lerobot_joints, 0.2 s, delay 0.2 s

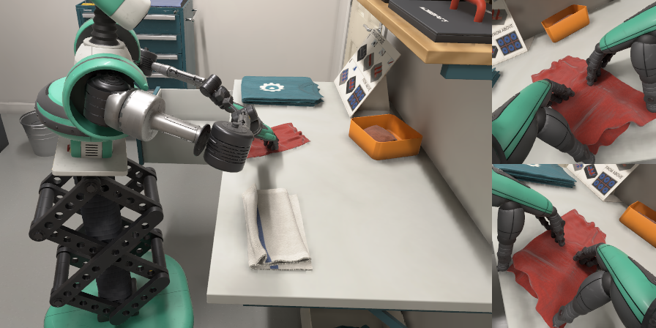R joints 83 35 -97 106 46 -44 68, 492 45 816, -8 28 -96, 90 42 4, 96, tips 15 -13 123, 21 100 126, 4 102 125, -13 104 121, -28 101 104. L joints 43 60 -56 122 34 -53 63, 484 134 814, 4 -28 -96, -99 9 -7, 96, tips 14 17 121, 21 -101 126, 4 -102 125, -12 -102 121, -28 -98 105. Torso joints 220. Base. Camera 105 -1181 1520, 24 83 -51, 96 -26 2
{"right_j1.pos": 83.4, "right_j2.pos": 34.9, "right_j3.pos": -96.6, "right_j4.pos": 105.7, "right_j5.pos": 45.7, "right_j6.pos": -43.6, "right_j7.pos": 67.5, "right_grip.pos": 100, "right_thumb_x.pos": 15.5, "right_thumb_y.pos": -13.3, "right_thumb_z.pos": 122.7, "right_index_x.pos": 21.2, "right_index_y.pos": 100.0, "right_index_z.pos": 125.5, "right_middle_x.pos": 4.4, "right_middle_y.pos": 101.6, "right_middle_z.pos": 125.1, "right_ring_x.pos": -12.7, "right_ring_y.pos": 103.6, "right_ring_z.pos": 120.8, "right_little_x.pos": -28.4, "right_little_y.pos": 100.6, "right_little_z.pos": 104.2, "left_j1.pos": 43.2, "left_j2.pos": 60.4, "left_j3.pos": -55.9, "left_j4.pos": 122.4, "left_j5.pos": 34.5, "left_j6.pos": -52.8, "left_j7.pos": 63.1, "left_grip.pos": 100, "left_thumb_x.pos": 13.7, "left_thumb_y.pos": 16.6, "left_thumb_z.pos": 121.3, "left_index_x.pos": 20.9, "left_index_y.pos": -101.3, "left_index_z.pos": 125.7, "left_middle_x.pos": 4.3, "left_middle_y.pos": -101.8, "left_middle_z.pos": 125.4, "left_ring_x.pos": -12.0, "left_ring_y.pos": -102.1, "left_ring_z.pos": 121.5, "left_little_x.pos": -27.5, "left_little_y.pos": -98.5, "left_little_z.pos": 105.4, "t1.pos": 220.5, "forward.pos": 0.0, "left.pos": 0.0, "turn_left.pos": 0.0}

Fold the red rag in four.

{"right_j1.pos": 83.5, "right_j2.pos": 34.6, "right_j3.pos": -96.7, "right_j4.pos": 104.7, "right_j5.pos": 46.7, "right_j6.pos": -43.3, "right_j7.pos": 66.7, "right_grip.pos": 64, "right_thumb_x.pos": 15.4, "right_thumb_y.pos": 9.9, "right_thumb_z.pos": 127.6, "right_index_x.pos": 20.7, "right_index_y.pos": 86.2, "right_index_z.pos": 126.6, "right_middle_x.pos": 4.4, "right_middle_y.pos": 90.4, "right_middle_z.pos": 125.2, "right_ring_x.pos": -12.5, "right_ring_y.pos": 90.2, "right_ring_z.pos": 121.3, "right_little_x.pos": -27.4, "right_little_y.pos": 92.4, "right_little_z.pos": 108.1, "left_j1.pos": 43.9, "left_j2.pos": 59.8, "left_j3.pos": -56.0, "left_j4.pos": 121.3, "left_j5.pos": 35.5, "left_j6.pos": -53.6, "left_j7.pos": 62.3, "left_grip.pos": 59, "left_thumb_x.pos": 15.7, "left_thumb_y.pos": -20.4, "left_thumb_z.pos": 127.3, "left_index_x.pos": 20.9, "left_index_y.pos": -84.5, "left_index_z.pos": 127.9, "left_middle_x.pos": 4.4, "left_middle_y.pos": -91.3, "left_middle_z.pos": 125.3, "left_ring_x.pos": -12.2, "left_ring_y.pos": -95.7, "left_ring_z.pos": 121.4, "left_little_x.pos": -27.4, "left_little_y.pos": -96.1, "left_little_z.pos": 106.3, "t1.pos": 220.3, "forward.pos": 0.0, "left.pos": 0.0, "turn_left.pos": 0.0}
